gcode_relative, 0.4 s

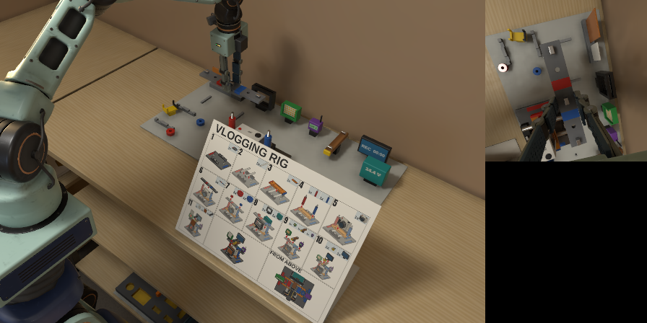R 704 23 169, 11 0 -99, 99 1 11, 35. Base. Camera -198 -658 912, 60 41 -69, 61 -79 5

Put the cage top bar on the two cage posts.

G91 G1 X-45.1 Y-67.5 Z13.6 A0.0 B0.0 C0.0 S0.3
